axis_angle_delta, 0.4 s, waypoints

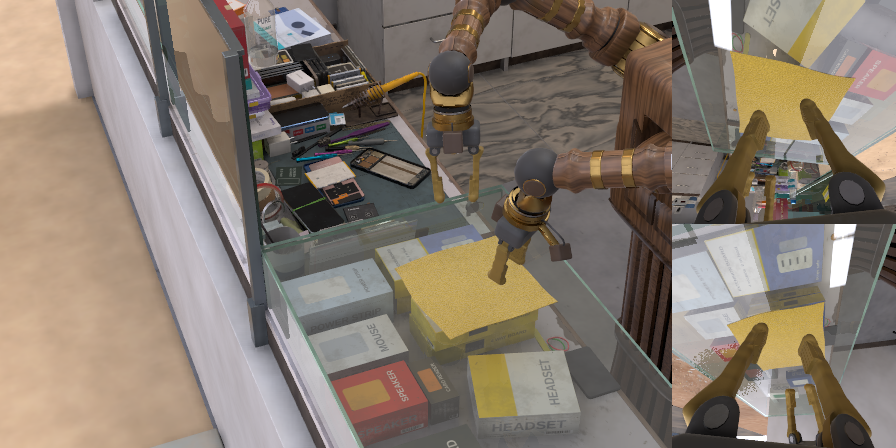R 508 -52 245, 4 24 -97, -90 43 7, 40. L 507 139 232, 7 -24 -97, 86 51 -6, 40. Camera 1174 1350 1365, -24 -76 -61, -94 34 -5

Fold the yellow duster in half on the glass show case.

right position: 2.7 4.9 -5.5; rotation: 0.18 -0.16 0.97 28.5
left position: 1.9 0.3 -4.2; rotation: -0.17 -0.18 -0.97 25.9
